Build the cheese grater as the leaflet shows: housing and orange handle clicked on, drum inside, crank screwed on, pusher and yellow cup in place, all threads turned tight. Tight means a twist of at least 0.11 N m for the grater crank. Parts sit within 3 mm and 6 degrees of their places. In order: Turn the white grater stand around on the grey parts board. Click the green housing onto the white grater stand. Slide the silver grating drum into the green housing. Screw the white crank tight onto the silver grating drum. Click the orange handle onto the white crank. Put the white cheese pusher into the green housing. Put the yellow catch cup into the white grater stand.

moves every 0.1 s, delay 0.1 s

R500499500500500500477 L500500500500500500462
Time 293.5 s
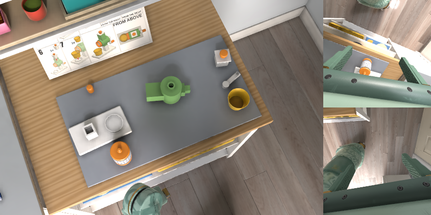C574 R642797324501600500584499554110e663734255 L491792263499600501416500445110e510745193

R496492500 L496494500503502501500
R491480500500501502500 L490484501509505503500
R484470499499501503500 L484475502514509505500
R479463500499501503500 L482470503517511506500
R474457501499501503500 L479464504520513507500
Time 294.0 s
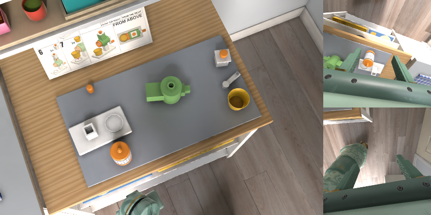C574 R637788324498600500585502553087e664733256 L486784264495599515411503454072e507746188

R470453502498500503500 L477460504522514508500
R466452502e505483530 L477459504522514508500
R462454503e502480535 L479462504521513508500
R461461502499499499500e498479538 L481467504519511507500
R461468503500499498500e492480539 L484471503516510505500
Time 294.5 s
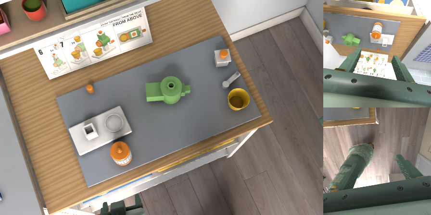C574 R619764325496600499585504553087e667725269 L475764266490584553402502478072e495745172

R464478503501499497500e486486533 L489480501510506503500
R467486503501499497500e481492527 L495491500505503502500
R477493502501500498500
R489497501501500499500 L501500500500500500500
hold
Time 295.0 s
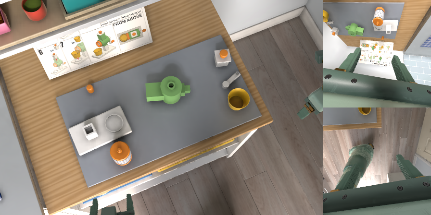C574 R604756326501600500584499554087e660719285 L471757267491577564401500486072e490743165

hold
hold
B501500500
B504501501
B508502502
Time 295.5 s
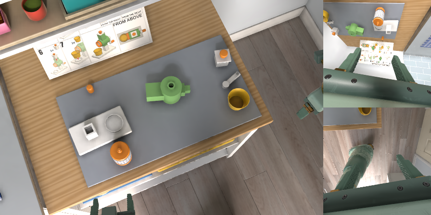C574 R603756327501600500584499554087e659719285 L472757267491577564401500486072e490743166

B512504503
B516505503
B519505504
B522506504
B525507505
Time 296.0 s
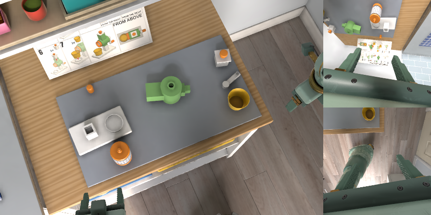C574 R595756332501600501583499555087e653719291 L465757271490577563401500485072e485743169

B528508506
B530508507
B531509506
B532509506
B532509507
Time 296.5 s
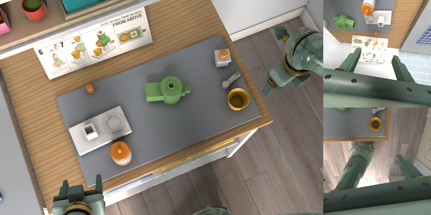C574 R580756344501600500582499557087e639719303 L451757279489577563402500483072e473743178

B532509507
B531509506
B530508506
B529508506
B527508506
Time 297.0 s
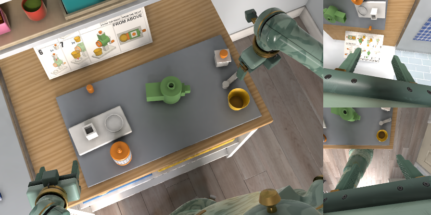C574 R564756355501600500581499559087e624719316 L436757288487577563402500480072e461743187

B524507505
B521506505
B517505504
B514504503
B510503502
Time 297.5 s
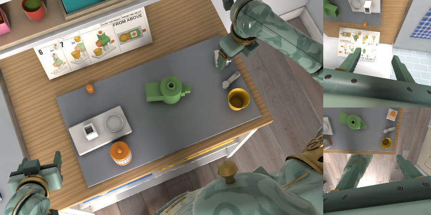C574 R552756363501600500580499560087e612719325 L425758293486577563402500479072e451743193

B506501501
hold
hold
hold
hold
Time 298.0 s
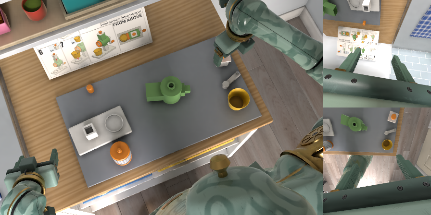C574 R550756364501600501580499561087e609719327 L424757294486577563402500478072e449743195

hold
hold
hold
hold
hold
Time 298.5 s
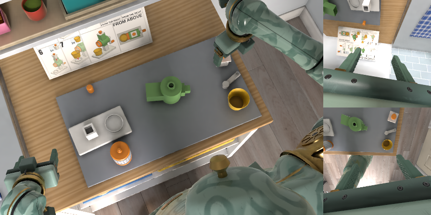C574 R550756364501600501579499561087e609719327 L424757294486577563402500478072e449743195

R500502500e504496504 L500502500
R500506500e508491508 L500506500e494503497
R500510499e510492509 L500510500e491506496
R500514499e508497508 L500514500e491510496
R500518500e507502508 L500518499e492515497
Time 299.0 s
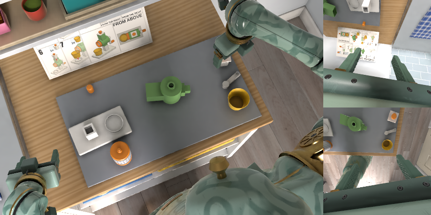C574 R550759364501600501580499561087e612716330 L424761294486577563402500478072e447744194

R500521500e506506507 L500521499e493517496
R500524500e505509505 L500525500e494518496
R500525500e503512504 L500525500e495518497
R500523500e502514503 L500523500e496519497
R500521499e502514503 L500521500e496519498
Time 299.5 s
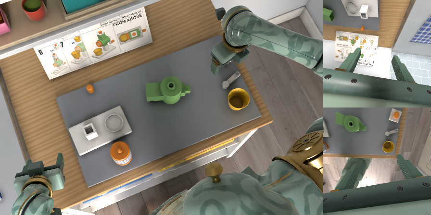C574 R550772364501600501580499561087e614720333 L424773294486577563402500478072e444753192

R500521499e502514503 L500521499e496519498
R500520500e502515503 L500520499e496518498
R501519500e501515502 L500520500e496519499
R500520499e501516502 L500521500e496519499
R500520500e501516503 L500520500e496519499
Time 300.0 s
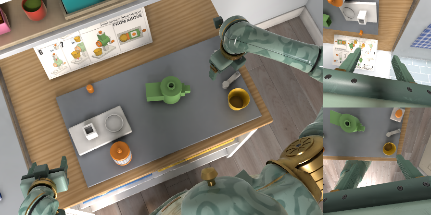C574 R550783364501600501579499561087e615728334 L424785294486577563402500478072e442763191

R500522500e501517502 L500521500e497520499
R500520500e501517502 L500520500e497519499
R500519500e501516502 L500520499e497518499
R500519499e501516502 L501519499e497519499
R500521499e501517502 L501521500e497519499
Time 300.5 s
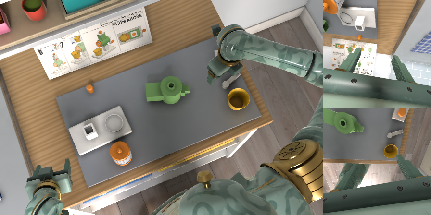C574 R550794364501600501579499561087e616737336 L423796294486577563402500478072e440773190

R500521500e500517502 L500521500e496519499
R500521500e500517502 L500521500e496519499
R500520500e501517502 L500520500e496519499
R501520500e501518502 L500520500e497519499
R501521500e500517502 L500520500e497519499
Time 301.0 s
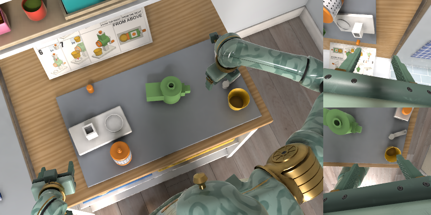C574 R550806364501600501580499561087e616746337 L424807294486577563402500478072e438784190

R500521499e500517502 L500521500e497519499
R500520500e500517502 L500521499e496519499
R500519500e500517503 L500519499e496519499
R500520500e500517503 L500519500e496519500
R500521499e500518502 L500521500e496519500
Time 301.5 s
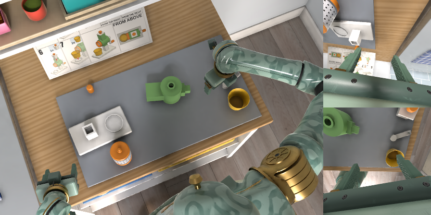C574 R550817364501600501580499561087e617755338 L424818294486577563402500478072e437794190

R500521500e500518502 L500521500e495519499
R500521500e500517503 L500521500e495518499
R500519500e500516503 L500520500e495518499
R500517500e501515503 L500517499e494517500
R500513499e501513503 L500512499e492516500
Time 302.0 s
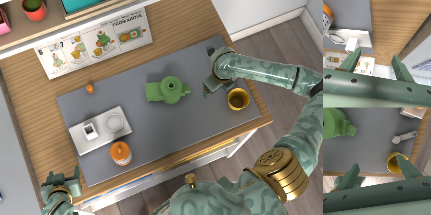C574 R550828364501600501580499561087e617765339 L424829294486577563402500478072e434804189

R500508499e501508503 L500508500e493509500
R500504500e500502502 L500504500e495503500
R500501500 Le498499499
R501501499
hold
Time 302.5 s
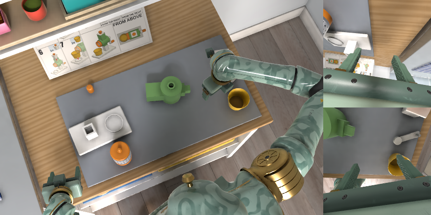C574 R550831364501600501580499561087e617768340 L424832294486577563402500478072e431808189

hold
L501500501499501500500
L504500506496506502500
L507501512493512504500
L509501518490516505500
L511502521487519506500
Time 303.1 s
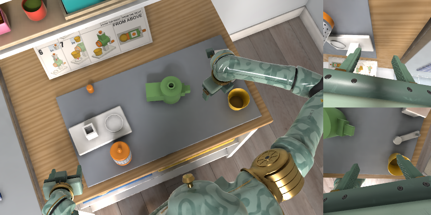C574 R550831364501600501580499561087e617768340 L425833296489580559401496487072e429807194

L513502523485522508500
L514502525484524508500
L514501526483525508500
L514501526483526508500
L514501526483526508500
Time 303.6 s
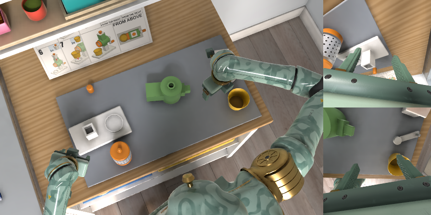C574 R550831364501600501580499561087e617768340 L431834309497592538406485529072e424803219

L513500526483525508500
L512500525483525508500
L511500525484525508500
L511500523485523508500
L509499520487520507500
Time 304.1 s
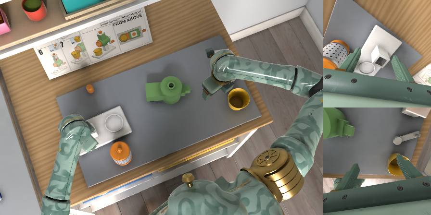C574 R550831364501600501580499561087e617768340 L438834323494599508433490574072e429792248

L508499518489517506500
L506500514491514505500
L503500508495508503500
hold
hold
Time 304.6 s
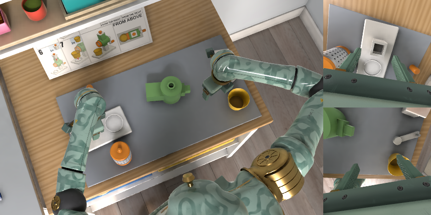C574 R550831364501600501580499561087e617768340 L442834332484598492457501590072e440784264

hold
hold
hold
L497511498
L494522497501500501500
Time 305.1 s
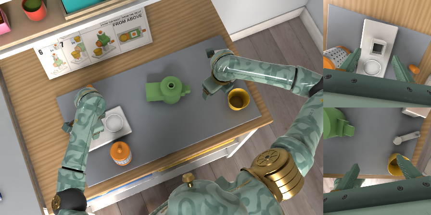C574 R550831364501600500580499561087e617768340 L441835332484598493457500590072e440784264

L493526497
L495524498
L497520498
L498515498
L499508499
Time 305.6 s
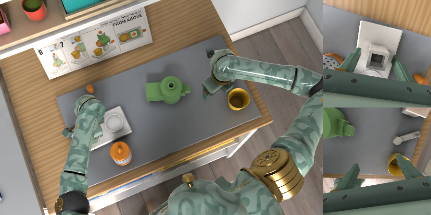C574 R550831364501600501580499561087e617768340 L439847331483598493457499590072e441788263

hold
hold
L500499499500500500460
L500500499500500500460
L500500500500499500460
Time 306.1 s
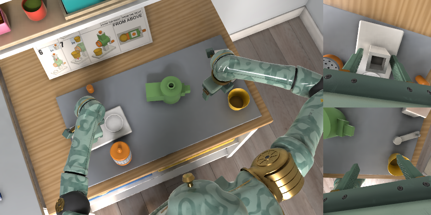C574 R550831364501600501580499561087e617768340 L438848331483598493457499590048e441788262

L500500500500500500463
hold
hold
hold
hold
